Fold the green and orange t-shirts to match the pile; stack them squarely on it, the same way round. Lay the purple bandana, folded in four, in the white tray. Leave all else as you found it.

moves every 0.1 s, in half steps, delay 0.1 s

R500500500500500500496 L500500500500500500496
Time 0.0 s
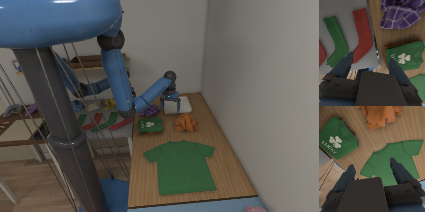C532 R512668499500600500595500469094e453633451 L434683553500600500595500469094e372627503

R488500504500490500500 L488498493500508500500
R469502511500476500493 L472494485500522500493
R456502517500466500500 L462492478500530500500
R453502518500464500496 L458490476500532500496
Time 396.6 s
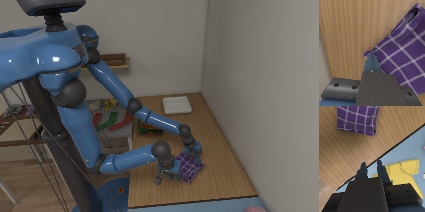C532 R513691386525596515592482465028e425664389 L552720433539591483410541512002e459642473

hold
L500500500500500500510
L500500500500500500507
L502498501498500499512
L504498500
L504500500499500497510
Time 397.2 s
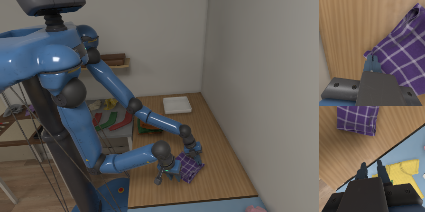C532 R513691386525596515592482465028e425664389 L552720433539590483410541512010e459641473

L504500500
L507496500499500497516
L513490499
L513486499499500497503
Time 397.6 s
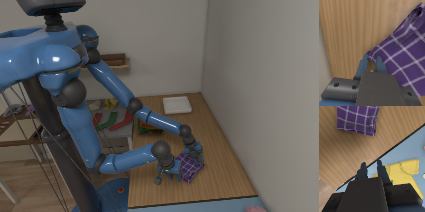C532 R513691386525596515592482465028e425664389 L554719433541590482411543512023e460640472

L513478499498500496500
L506470499501502498500
L497464501505508503500
L488460504506510509504
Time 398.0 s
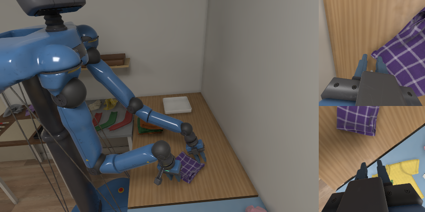C532 R513691386525596515592482465028e425664389 L555714433542589482411544513026e459641473

L481456507508510510500
L476458508508512510500
L474466507508512510500
L473480509508512510503
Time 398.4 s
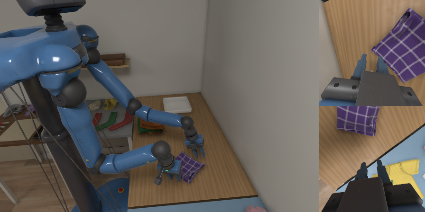C532 R513691386525596515592482465028e425664389 L551705434534593484410537524030e457643474

L472492506509514508500
L472498506507514507500
L470500507505514508500
L468500510506516509503
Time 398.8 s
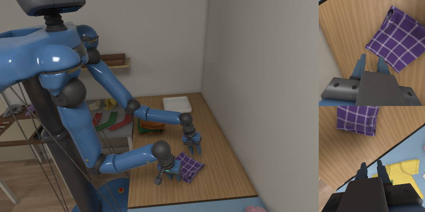C532 R513691386525596515592482465028e425664389 L545703436526596486411529535033e455645475

L466500509507516507500
L464500508507516507500
L461500509506516509500
L460500508506514509503
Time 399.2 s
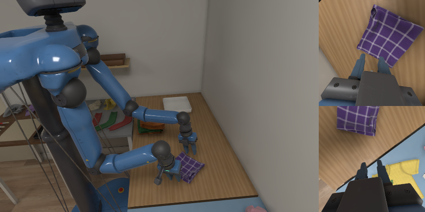C532 R513691386525596515592482465028e425664389 L537703438519598489415522547036e451648476

L459500509506514509500
L456500510507516507500
L454498509506516506500
L453500511506514509503
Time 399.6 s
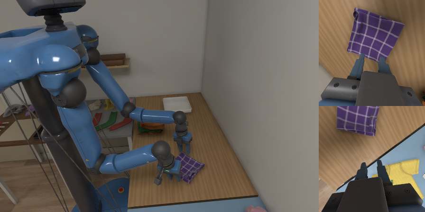C532 R513691386525596515592482465028e425664389 L527703440513599492420515558039e446651477

L452500512506514509500
L461500509506512506500
hold
L497500501
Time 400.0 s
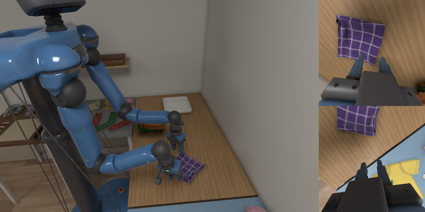C532 R513691386525596515592482465028e425664389 L519703442507600495425509565042e442654478

hold
hold
L498526499
L495550497
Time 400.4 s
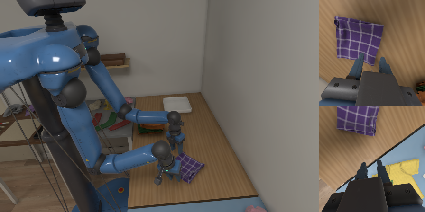C532 R513691386525596515592482465028e425664389 L519703442507600495425509565042e442654478

L495556497502500501500
L497550498
L498542496
L497536498499500502500
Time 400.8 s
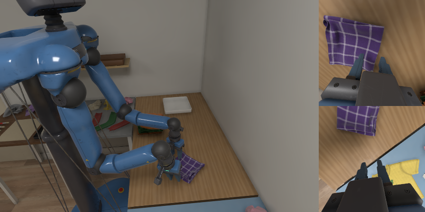C532 R513691386525596515592482465028e425664389 L518715441506600496425507565042e442654478

L498530499
L500526500500500500500
L500522500
L500518500
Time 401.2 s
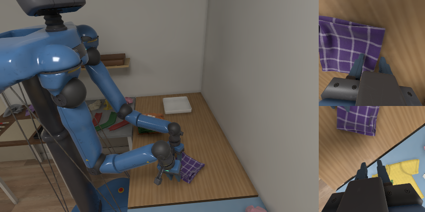C532 R513691386525596515592482465028e425664389 L517723441505600496425507565042e443653477

L500514500
L500510500
hold
hold
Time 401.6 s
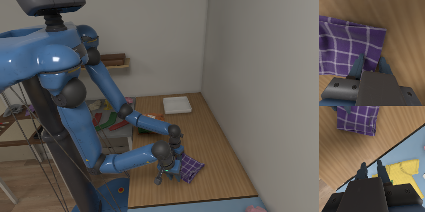C532 R513691386525596515592482465028e425664389 L518725441505600496425507565042e443653477

hold
L498504499500500500497
hold
hold
L501504498
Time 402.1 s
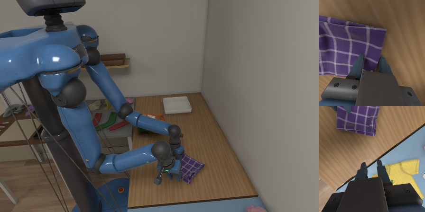C532 R513691386525596515592482465028e425664389 L517725441505600496425506566040e443653477

L503504495499500497492
L505504496
L502504497498500499495
L505504496
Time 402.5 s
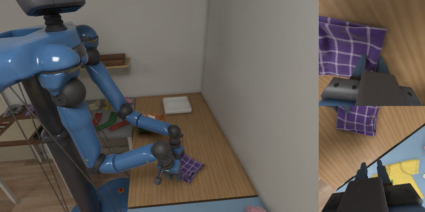C532 R512690386525596515592482465028e425664389 L518725441505600496425507566027e444653477

L504504498500500500496
L505504496
L502502497498500499497
L502502497
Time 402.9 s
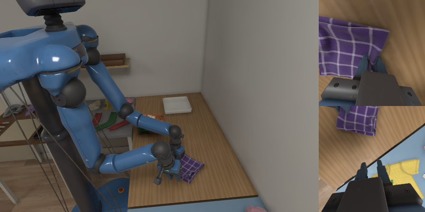C532 R512691386525596515592482465028e425664389 L518725440505600496425507566021e444652476

L503502499500500500495
L503502499
L501504498500500500497
L502504497
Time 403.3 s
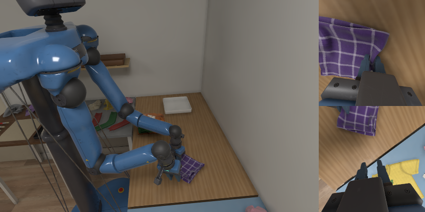C532 R512690386525596515592482465028e425664389 L519725440506600496425507566014e445652476

L501504498500500500493
L501504498502500501493
L503504499502500501495
L504504498
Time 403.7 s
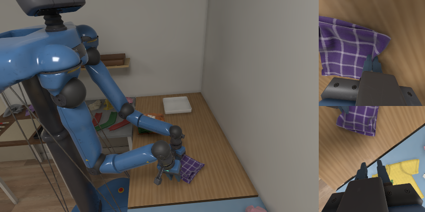C532 R512690386525596515592482465028e425664389 L520725439506600496425507566003e446651475

hold
hold
L500504500
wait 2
L501490498
L504476498498500499500
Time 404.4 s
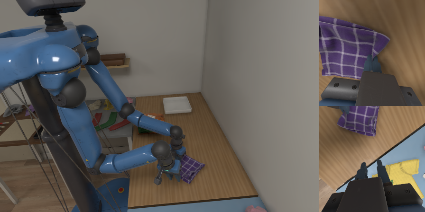C532 R512691386525596515592482465028e425664389 L520725439505600496425507566003e446651475

L505468496
L505466496498500499500
L505466496499500497500
L507466497499500497500
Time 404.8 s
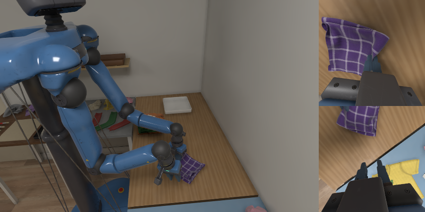C532 R513691386525596515592482465028e425664389 L521718438507600495425509566003e446651475

L508466495498500499500
L508464495498498499500
L510462495498498496500
L512460496496496495500
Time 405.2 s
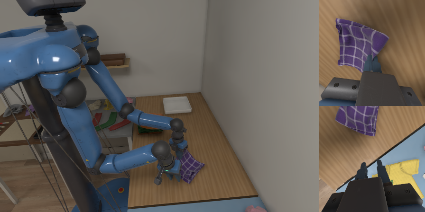C532 R513691386525596515592482465028e425664389 L523711437508599494425510565003e446651475

L515458495496496495500
L516458494496496495500
L518458495496496495500
L518456495496496495500
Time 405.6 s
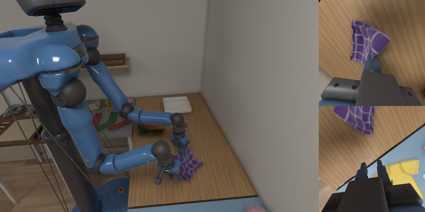C532 R513691386525596515592482465028e425664389 L526702436512599491424515563003e447650475

L518458495496494495500
L517462496496494495500
L517468496497496493500
L514472497497496493500
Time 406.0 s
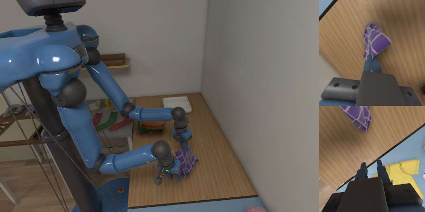C532 R513691386525596515592482465028e425664389 L530693435516598489422520559003e449649475

L512476503499492494500
L510478511499488494500
L509482520499486494500
L508482529500484496500
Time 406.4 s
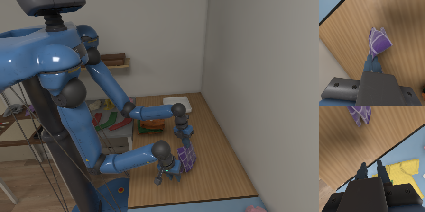C532 R513691386525596515592482465028e425664389 L533687435521597489419524554003e449649475

L508482536500484496500
L506482544499486494500
L505484553499486494500
L505486560500486496500
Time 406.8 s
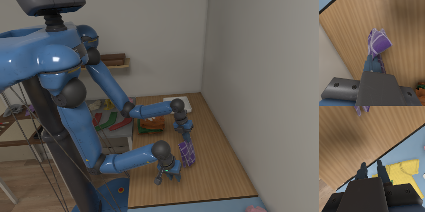C532 R513691386525596515592482465028e425664389 L534683445527596491414528543003e447651479

L504486564500486496500
L503488570502486494500
L502488575502486494500
L501490581500486496500
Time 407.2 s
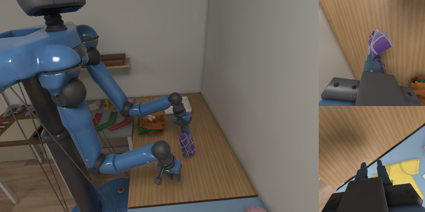C532 R513691386525596515592482465028e425664389 L535680458531595494412531535003e445653483

L499490587499486494500
L499494592499484494500
L500496594500484496500
L498496589500486496500
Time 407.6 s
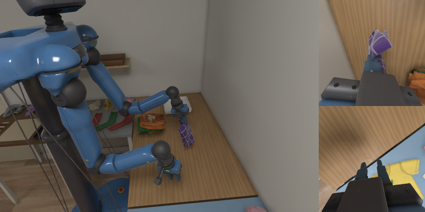C532 R513691386525596516592482465028e425664389 L535679477535594497410535525003e442655490

L497498553
L498500518501498498500
hold
hold
